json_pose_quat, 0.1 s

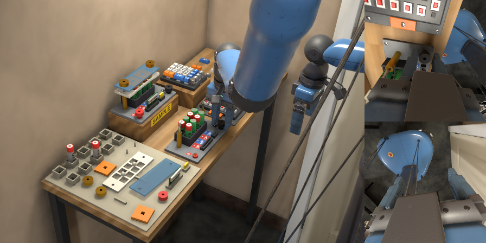R 151 -216 98, 0 0 -100, 0 -100 0, 94. L 369 -148 36, 0 0 -100, -100 -6 0, 33. Base. Camera -169 864 876, 45 -67 -60, -82 -58 3
{"right": {"position": [0.151, -0.216, 0.098], "rotation": [0.000, -1.000, 0.000, 0.000], "gripper": 0.094}, "left": {"position": [0.369, -0.148, 0.036], "rotation": [0.000, -0.727, 0.687, -0.002], "gripper": 0.033}, "base": [0.000, 0.000, 0.000]}

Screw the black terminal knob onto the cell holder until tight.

{"left": {"position": [0.370, -0.148, 0.035], "rotation": [0.001, -0.867, 0.498, -0.002]}}
